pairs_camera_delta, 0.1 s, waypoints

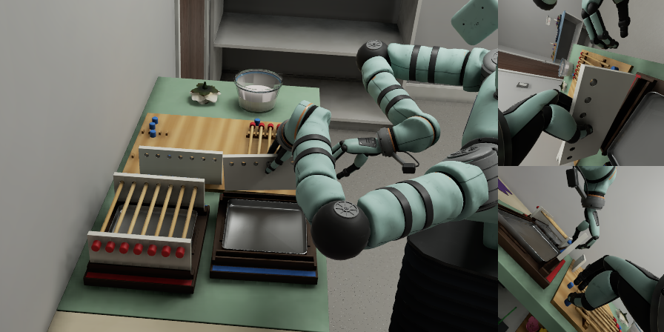R 194 13 1490, -53 70 48, -85 -46 -28, 15, tips 13 26 105, 17 53 105, 4 53 106. L 44 1 1420, -48 72 49, -4 55 -84, 7, tips 12 -30 104, 20 -49 105, 6 -49 105. Base. Camera 890, 4 -84 -54

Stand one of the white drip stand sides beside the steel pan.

R: position x=+0 y=+0 z=+1 rotation rx=-0.1 ry=+0.3 rz=-0.4 grip=+1 thumb thumb_x=+0 thumb_y=+0 thumb_z=-1 index index_x=+0 index_y=+0 index_z=+0 middle middle_x=+0 middle_y=+0 middle_z=+0 | L: position x=-1 y=+3 z=+1 grip=-7 thumb thumb_x=+2 thumb_y=-19 thumb_z=-9 index index_x=-2 index_y=+9 index_z=-3 middle middle_x=-2 middle_y=+10 middle_z=-5 | base forward=-1 left=+1 turn_left=+0.0
